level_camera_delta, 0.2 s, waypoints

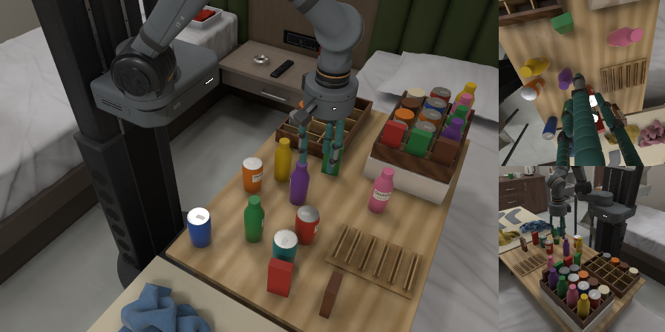R 158 587 651, 1 100 0, 100 -1 1, 58. Base. Camera 1562, 0 69 73, 100 0 0

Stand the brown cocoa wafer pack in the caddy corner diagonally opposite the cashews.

R502502446499511500500 B500500500
